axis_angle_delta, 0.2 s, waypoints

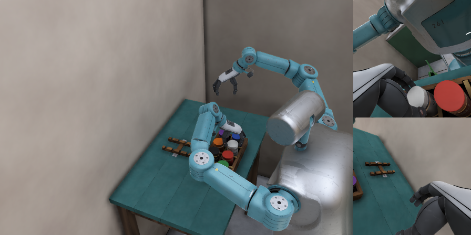R 598 -322 1044, 0 0 -100, 85 52 0, 70, tips 15 4 124, 21 89 126, 4 90 125. L 440 -98 946, 2 -2 -100, 77 64 0, 45, tips 15 -17 124, 21 -76 125, 4 -77 125. Base. Camera -55 914 2004, 49 -61 -62, -82 -57 -8

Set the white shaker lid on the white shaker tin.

right position: 0.0 -0.1 0.0; gripper: 7.0; thumb: 0.0 0.1 0.0; index: 0.0 0.0 0.0; middle: 0.0 0.0 0.0
left position: -0.1 0.0 -0.4; rotation: -0.28 -0.58 -0.76 0.1; gripper: 3.0; thumb: 0.0 -1.2 -0.2; index: 0.0 0.8 -0.1; middle: 0.0 0.4 -0.1
base: -0.1 0.0 0.0
